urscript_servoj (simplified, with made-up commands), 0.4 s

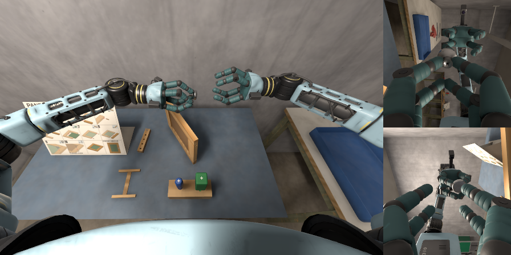R joints 75 61 -86 96 -3 54 -100, 489 -88 428, 0 100 0, 0 0 -100, 39, tips 19 -28 131, 19 28 131, -19 27 131, -19 -27 131. L joints 72 54 -83 104 -16 40 -90, 464 6 403, 0 -99 -11, 1 -11 99, 9, tips 19 13 130, 19 -12 131, -19 -9 129, -19 2 128. Torso joints 830. Base. Head 0 55. Camera 127 0 719, 57 0 -82, 0 -100 0
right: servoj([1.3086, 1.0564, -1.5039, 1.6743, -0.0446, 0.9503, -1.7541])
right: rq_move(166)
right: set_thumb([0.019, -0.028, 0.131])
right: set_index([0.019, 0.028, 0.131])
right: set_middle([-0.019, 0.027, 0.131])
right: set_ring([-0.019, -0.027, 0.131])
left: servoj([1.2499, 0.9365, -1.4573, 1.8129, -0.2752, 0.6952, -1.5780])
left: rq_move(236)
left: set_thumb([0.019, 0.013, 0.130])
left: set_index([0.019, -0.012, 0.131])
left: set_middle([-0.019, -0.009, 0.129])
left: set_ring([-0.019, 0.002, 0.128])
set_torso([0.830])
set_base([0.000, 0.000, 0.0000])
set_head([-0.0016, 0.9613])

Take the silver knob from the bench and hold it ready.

right: servoj([1.3078, 1.0573, -1.5039, 1.6761, -0.0445, 0.9496, -1.7553])
right: set_index([0.019, 0.027, 0.131])
left: servoj([1.1990, 0.8266, -1.3874, 1.7702, -0.2135, 0.6432, -1.6396])
left: rq_move(255)
left: set_thumb([0.019, 0.001, 0.126])
left: set_index([0.019, 0.007, 0.122])
left: set_middle([-0.019, 0.004, 0.123])
left: set_ring([-0.019, -0.011, 0.122])
set_base([0.000, 0.000, -0.0003])
set_head([0.0011, 0.9613])
